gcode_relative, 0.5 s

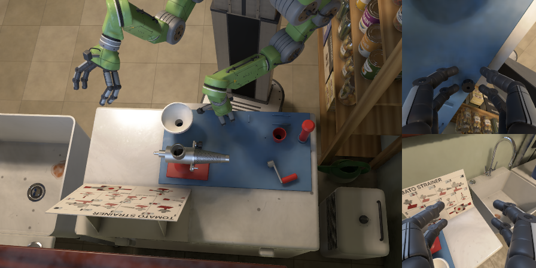R 497 -310 408, 79 -21 -58, -26 -97 0, 84, tips 18 -50 147, 18 50 147, -18 50 147, -18 -50 146. L 311 28 34, -5 5 -100, -77 -64 0, 36, tips 19 26 147, 18 -26 147, -18 -26 147, -18 26 147. Base. Camera 851 258 1424, -29 -20 -94, -31 95 -10

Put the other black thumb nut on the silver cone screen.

T1 G91 G1 X0.0 Y0.0 Z0.0 A0.0 B0.0 C0.0 S84.5
T2 G91 G1 X-0.4 Y0.6 Z-4.7 A0.0 B0.0 C0.0 S35.7
T2 M100 (middle) 0.0 10.2 0.5
T2 M100 (ring) 0.0 -9.1 0.5
